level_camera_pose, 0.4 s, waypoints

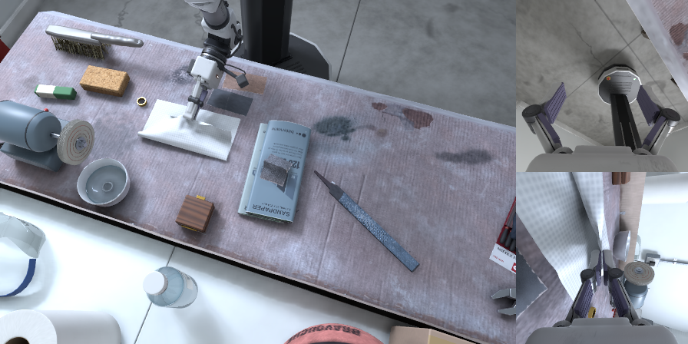R -174 726 454, -38 34 -86, -15 -94 -31, 2. L 606 487 619, 0 100 0, -89 0 -45, 96. Camera 1664, -1 92 38, 100 1 0
R457682363462534414485406469002 L652622405500600500411500455096

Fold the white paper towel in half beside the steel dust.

R459682371463535414481407470000
